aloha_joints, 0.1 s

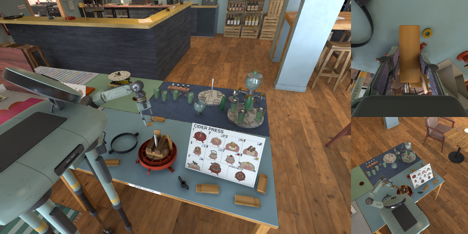R joints -47 97 68 116 -122 -93 -115, 580 -151 161, -21 -29 -93, 65 -76 9, 41. Torso joints 607. Base. Camera -268 -670 952, 73 28 -62, 33 -94 -4
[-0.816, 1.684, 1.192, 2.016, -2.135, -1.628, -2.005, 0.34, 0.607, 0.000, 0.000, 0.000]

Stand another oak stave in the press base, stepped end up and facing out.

[-0.842, 1.628, 1.170, 2.008, -2.234, -1.615, -2.048, 0.27, 0.607, 0.000, 0.000, 0.000]
